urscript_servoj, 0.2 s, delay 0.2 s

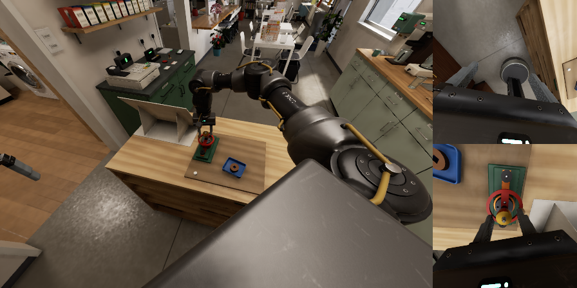R joints 89 30 -105 70 -75 5 163, 610 -312 151, -1 0 -100, 54 84 0, 50. L joints 119 36 -113 94 -83 23 144, 549 315 360, 0 0 -100, 0 -100 0, 110. Torso joints 870. Head -35 49. Camera 115 -44 712, 53 -37 -76, -57 -82 0
servoj([1.5599, 0.5283, -1.8379, 1.2212, -1.3141, 0.0866, 2.8436]) # right
rq_move(140) # right
servoj([2.0835, 0.6325, -1.9803, 1.6347, -1.4553, 0.4004, 2.5113]) # left
rq_move(0) # left
set_torso([0.870])
set_head([-0.6029, 0.8632])

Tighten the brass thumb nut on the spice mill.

servoj([1.6075, 0.5184, -1.9481, 1.2499, -1.2427, 0.1425, 2.2834]) # right
servoj([2.0824, 0.6332, -1.9806, 1.6349, -1.4544, 0.3995, 2.5112]) # left
